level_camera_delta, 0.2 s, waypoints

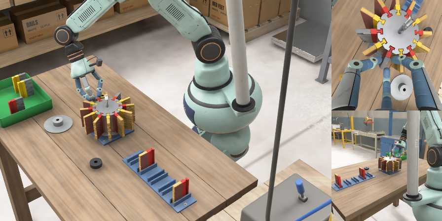R -280 1008 1441, 36 86 -37, -78 6 -62, 27, tips 0 -21 146, 19 11 146, -18 10 147. Base. Camera 1120, 0 60 80, 100 0 0

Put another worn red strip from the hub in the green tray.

R500504500500500500499t500500500i500500500m500500500 B500500500
